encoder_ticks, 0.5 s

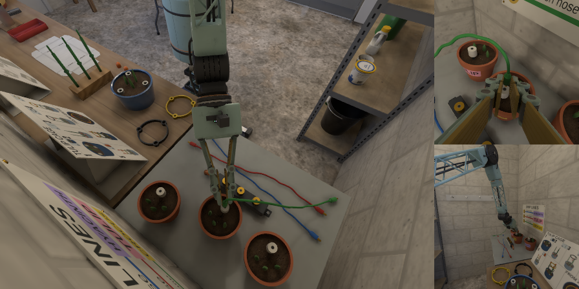R joints 47 52 110 0 -33 -1, 701 -727 177, 53 -58 -62, -73 -68 1, 13. Torso joints 227. Camera 793 -880 734, -31 42 -86, 82 58 -1
2586,2637,3303,2053,1668,2041,13,227

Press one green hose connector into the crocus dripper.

2585,2637,3304,2053,1667,2041,0,227
